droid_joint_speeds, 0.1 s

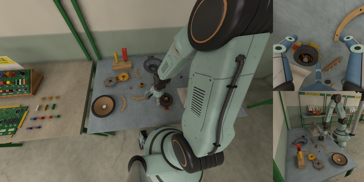R joints -6 25 137 -4 14 5, 322 31 93, -1 -1 -100, 100 8 -1, 123, tips 0 -70 147, 60 35 147, -60 35 146. Torso joints 317. Base. Camera 34 204 751, 48 -5 -87, -10 -99 0

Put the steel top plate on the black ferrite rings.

[0.00, 0.01, -0.01, 0.00, 0.01, 0.00, 0.13, 0.000, 0.000, 0.000, 0.000, 0.000, 0.000, 0.000, 0.000, 0.000, 0.000, 0.001, 0.140, 0.00]
